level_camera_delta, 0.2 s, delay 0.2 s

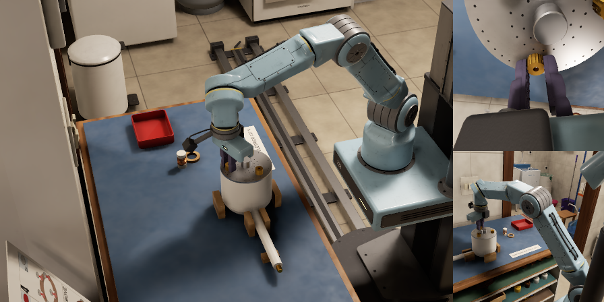R -34 1137 1377, 0 100 0, 63 0 -78, 15. Camera 2172, -2 62 78, 100 3 0

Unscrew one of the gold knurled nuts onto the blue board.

R497501495500411500485
